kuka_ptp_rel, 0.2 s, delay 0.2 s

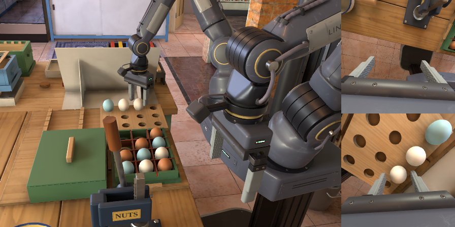R joints 43 26 10 121 -45 30 -33, 323 -386 66, 0 0 -100, 60 -80 0, 58. L joints 4 -3 -2 117 -22 65 3, 327 301 269, 0 0 -100, 0 -100 0, 110. Torso joints 526. Base. Camera 593 659 631, -32 -81 -50, -94 33 6

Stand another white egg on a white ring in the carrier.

R: PTP_REL {A1 0.30, A2 -0.14, A3 0.04, A4 0.19, A5 -0.01, A6 -0.52, A7 -0.22}
R: GRIP(36.4)
